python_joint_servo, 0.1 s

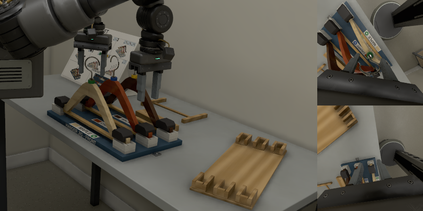R joints 124 33 -112 134 -69 18 82, 401 -220 1043, 0 0 -100, -96 -28 0, 40. L joints 122 8 -101 135 -64 18 -86, 334 69 1041, 0 0 -100, -82 57 0, 60. Torso joints 734. Base. Camera -73 -1178 1359, 45 84 -30, 89 -44 9
right.servo_j([2.162, 0.584, -1.955, 2.337, -1.205, 0.318, 1.430])
right.gripper.move(0.040)
left.servo_j([2.122, 0.143, -1.757, 2.359, -1.108, 0.313, -1.509])
left.gripper.move(0.060)
torso.move(0.734)
base.move(0.000, 0.000, 0.000)

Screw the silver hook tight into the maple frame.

left.servo_j([2.130, 0.142, -1.769, 2.357, -1.094, 0.313, -0.962])
